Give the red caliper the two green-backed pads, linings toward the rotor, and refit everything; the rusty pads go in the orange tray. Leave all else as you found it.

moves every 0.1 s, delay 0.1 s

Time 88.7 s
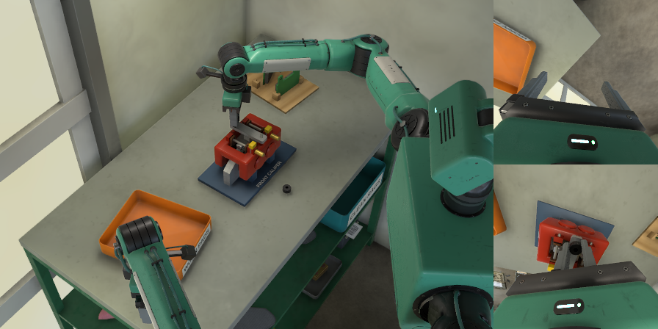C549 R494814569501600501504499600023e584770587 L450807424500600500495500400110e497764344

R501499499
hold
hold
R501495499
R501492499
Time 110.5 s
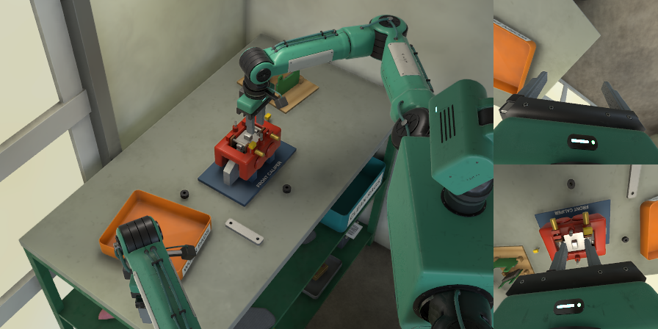C549 R507809552500600501443501418035e591761589 L450807424500600500495500400110e497764344

R500499489
R501499496
hold
hold
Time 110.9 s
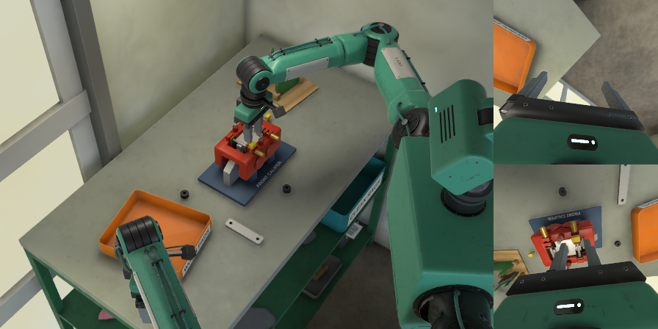C549 R507809548500600501443501418035e589762589 L451807424500600500495500400110e497764344

hold
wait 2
R501504499
R500511500
R500516500
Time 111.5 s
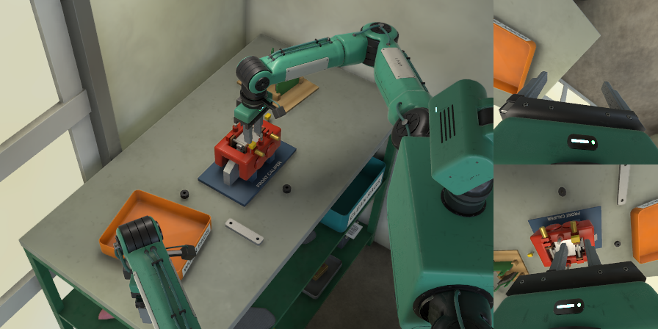C549 R507810548500600501443501418035e589763589 L451807424500600500495500400110e497764344

R500519500
R501515500
R501509499
R501503499
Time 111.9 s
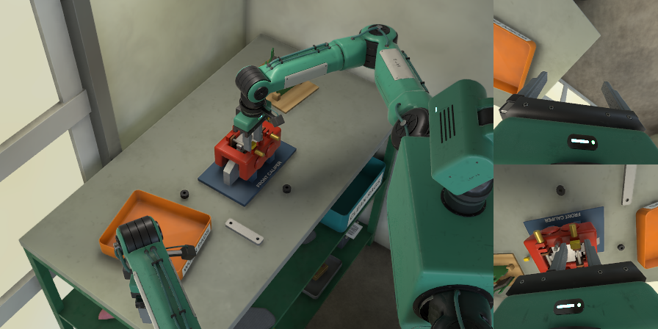C549 R506818548500600501443501418035e590764589 L450807424500600500495500400110e497764344

hold
hold
R501499499500500500465
hold
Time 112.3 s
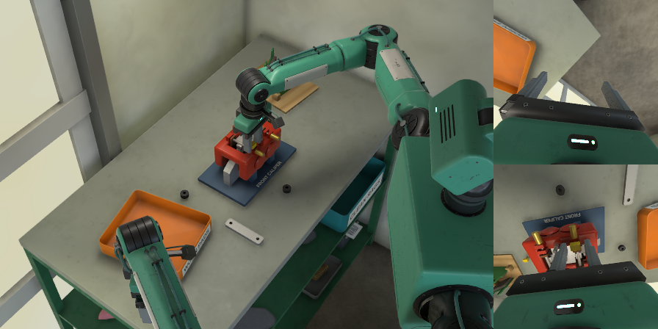C549 R506818548500600501443501418035e590764589 L451807424500600500495500400110e497764344

hold
hold
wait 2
R501493499
R501487499
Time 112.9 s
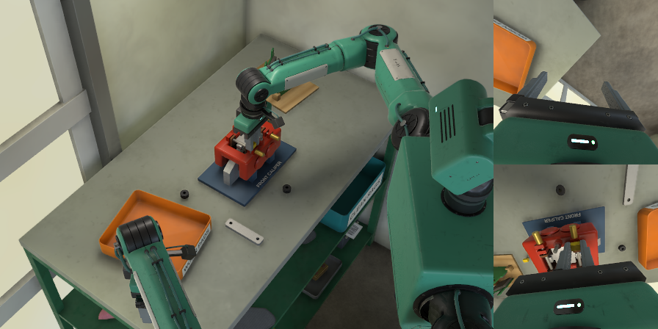C549 R506818548500600501443501418019e590764589 L451807424500600500495500400110e497764344

R501484499
R500484498
R496486495
R489488490
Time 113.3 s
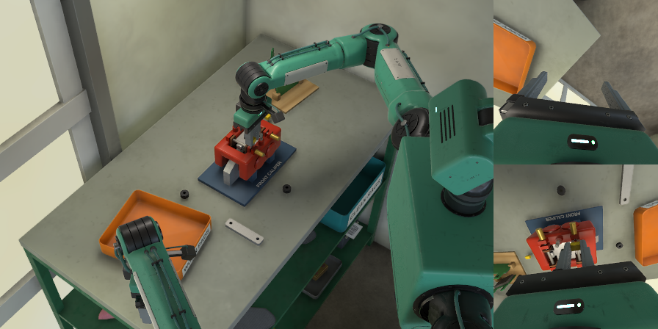C549 R506812548500600501443501418019e588764589 L451807424500600500495500400110e497764344

R475493481e463522490
R463498472
R459502469
R461507470
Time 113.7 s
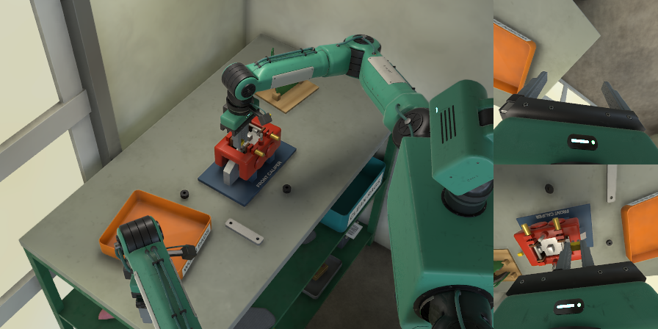C549 R493810539501600501443501418019e569775582 L450807424500600500495500400110e497764344

R468517475
R474527480
R479536484
R483543486
